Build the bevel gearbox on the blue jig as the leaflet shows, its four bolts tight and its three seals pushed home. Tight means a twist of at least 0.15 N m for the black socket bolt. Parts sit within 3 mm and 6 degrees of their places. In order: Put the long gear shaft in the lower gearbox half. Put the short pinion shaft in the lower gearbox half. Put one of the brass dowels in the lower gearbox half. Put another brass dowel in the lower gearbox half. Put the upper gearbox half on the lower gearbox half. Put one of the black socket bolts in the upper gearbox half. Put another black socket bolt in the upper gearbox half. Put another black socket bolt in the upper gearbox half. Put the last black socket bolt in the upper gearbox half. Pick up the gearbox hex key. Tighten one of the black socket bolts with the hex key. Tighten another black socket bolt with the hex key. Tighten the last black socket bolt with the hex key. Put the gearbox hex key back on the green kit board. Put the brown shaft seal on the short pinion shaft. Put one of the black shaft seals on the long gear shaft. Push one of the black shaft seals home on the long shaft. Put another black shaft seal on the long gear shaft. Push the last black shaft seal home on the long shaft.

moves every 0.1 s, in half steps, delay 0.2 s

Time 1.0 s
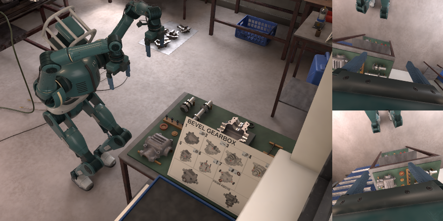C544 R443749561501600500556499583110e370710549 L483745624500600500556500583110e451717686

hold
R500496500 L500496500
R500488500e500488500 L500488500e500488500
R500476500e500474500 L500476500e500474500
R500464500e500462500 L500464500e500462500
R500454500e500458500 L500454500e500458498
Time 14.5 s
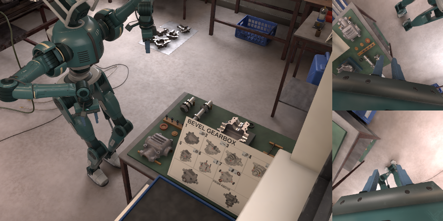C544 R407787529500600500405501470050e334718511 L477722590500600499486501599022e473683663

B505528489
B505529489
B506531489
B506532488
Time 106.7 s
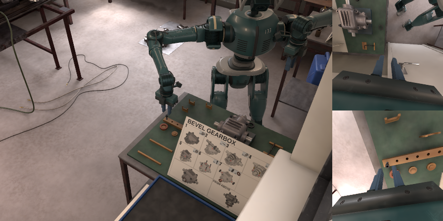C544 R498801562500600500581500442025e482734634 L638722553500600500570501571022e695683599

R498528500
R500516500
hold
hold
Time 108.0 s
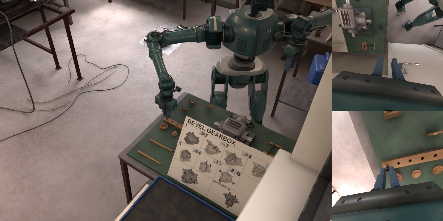C544 R497808561500600500581500442012e483735633 L638722553500600500570501571022e695683599

R502388498e502480500
R516394489e507472483
R533406476e509474467
R557436458e517476442
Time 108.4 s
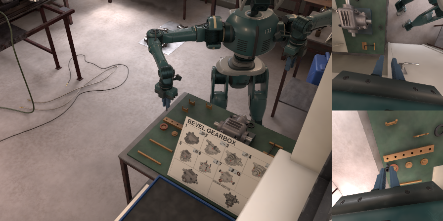C544 R498786561500600500581500442012e482732635 L638722553500600500570501571022e695682599

R577468442e527472424
R588490434
R591498432
R590500434
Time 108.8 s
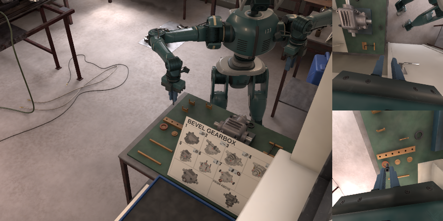C544 R509772553500600500581500442012e486726624 L638722553500600499570501571022e695683599

R590500434
R591500432
R593500433500500502500
R593500433
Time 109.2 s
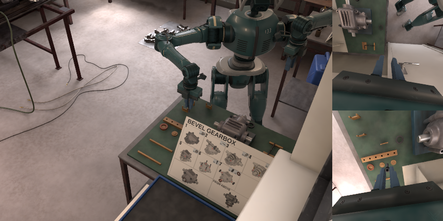C544 R528772539500600501581500442012e496722606 L638722553500600499570501571022e695683599

R590500434
R591500432
R586502435
R569514448
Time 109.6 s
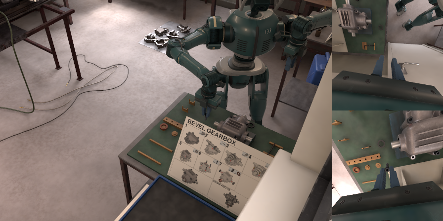C544 R547772525499600501581501442012e512721590 L638722553500600499570501571022e695683599

R548522465
R522516482
hold
hold
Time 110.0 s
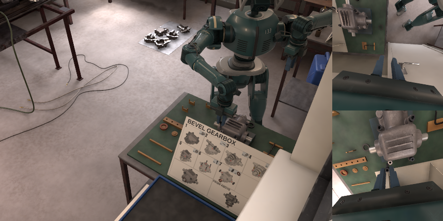C544 R562774514499600501581501442012e528722580 L638722553500600500570501571022e695683599

hold
R500500500
hold
R500504500
R500508498500500498500
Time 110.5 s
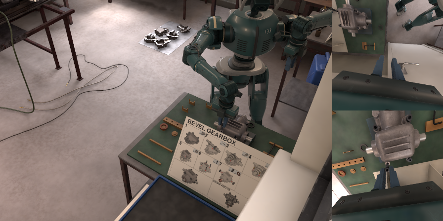C544 R563775513499600500581501442012e529723580 L638722553500600500570501571022e695683599

R498512498
R500512500
R500510500
R500510500
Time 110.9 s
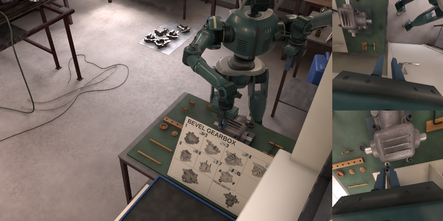C544 R563777513500600500581500442012e529723580 L638722553500600500570501571022e695683599

R500510500
R500512500
R500510500
R500510500
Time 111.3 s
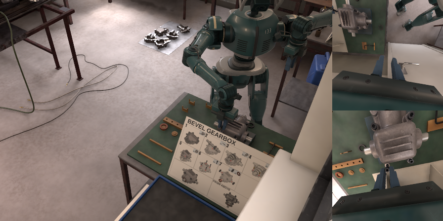C544 R563779513500600501581500442012e529725580 L638722553500600500570501571022e695683599

R500510500
R500512500
R500512500e500498500
R500510500
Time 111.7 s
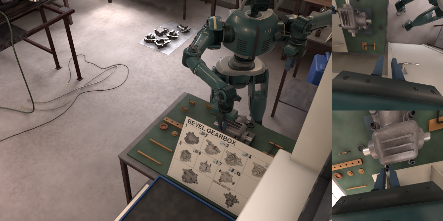C544 R563781513500600500581500442012e529726579 L638722553500600500570501571022e695683599

R500508500
R500512500
R500512500
R500510500
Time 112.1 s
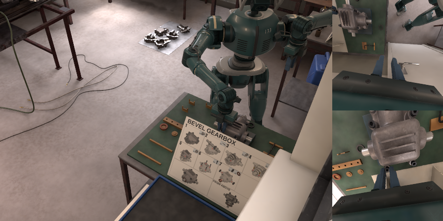C544 R563783513500600500581500442012e529726579 L638722553500600500570501571022e695682599

R500500500
hold
hold
hold
hold
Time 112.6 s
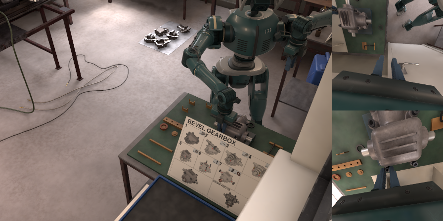C544 R563784513500600501581500442012e528726579 L638722553500600500570501571022e695683599

hold
R502500500500500500510
R502500500500500500507
hold
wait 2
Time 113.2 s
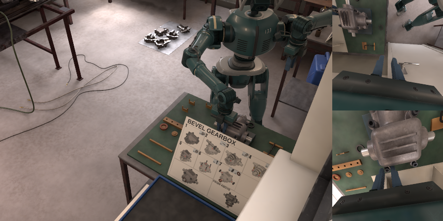C544 R563784513500600501581500442019e529726579 L638722553500600500570501571022e695683599

hold
R500486500
R500472500
R500458500
R500452500
R500440500
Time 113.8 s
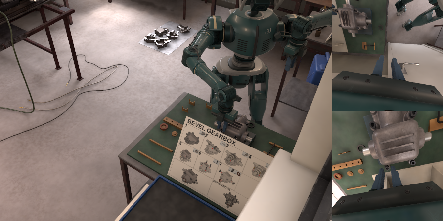C544 R563781513500600500581500442019e529725580 L638722553500600500570501571022e695683599

R500438500
R500456500
R500484500
hold
